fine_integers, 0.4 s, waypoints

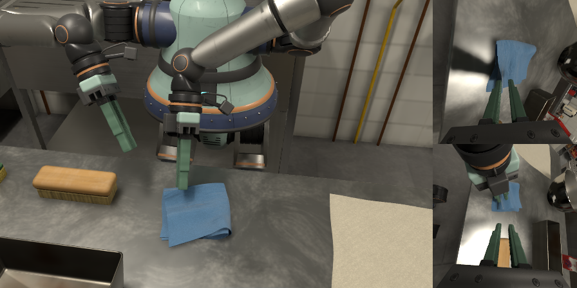R 430 -93 110, 42 47 -78, 88 0 48, 15. L 449 12 42, 59 3 -81, 74 39 55, 15. Camera 986 155 608, -76 -11 -65, -14 99 0
42955,-9321,11024,19505,22216,10477,1539,44926,1198,4158,14175,21629,4923,1457

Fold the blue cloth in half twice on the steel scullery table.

42955,-9339,11024,19504,22215,10478,1539,43598,1209,5196,14168,21623,4942,1457
